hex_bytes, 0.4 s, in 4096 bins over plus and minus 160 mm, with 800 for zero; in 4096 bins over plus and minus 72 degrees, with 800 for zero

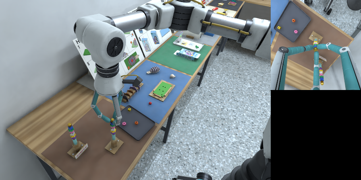R -62 504 405, 0 100 0, -51 0 -86, 13, tips 0 -15 199, 13 3 199, -9 7 199. Camera 671, 2 67 74, 100 -4 0

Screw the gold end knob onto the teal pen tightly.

8067FE8007FF8017F2E6C80080280D80F8248007D280F801
